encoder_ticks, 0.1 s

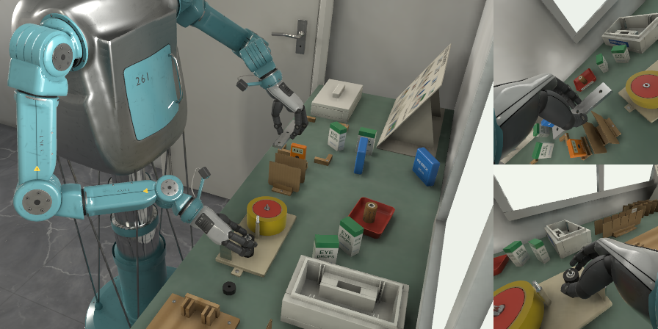R joints 0 24 -41 104 -37 -47 130, 437 -121 61, 55 55 -63, 71 -70 0, 39, tips 16 18 124, 24 72 126, 6 72 125. L joints 41 42 -53 129 25 -92 61, 424 170 208, 0 0 -100, -100 1 0, 21, tips 15 -29 124, 21 -65 126, 4 -66 125. Torso joints 426. Base. Camera 774 -898 846, -33 76 -56, 91 41 2
2044,2319,1577,3231,1624,1510,3526,39,16,18,124,24,72,126,6,72,125,2510,2530,1446,3511,2328,998,2745,21,15,-29,124,21,-65,126,4,-66,125,426,0,0,2048

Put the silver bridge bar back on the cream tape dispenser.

2046,2331,1579,3283,1660,1470,3486,57,16,11,124,24,83,126,6,82,125,2510,2530,1446,3511,2328,997,2745,7,16,-41,121,20,-57,124,4,-62,124,426,0,0,2048
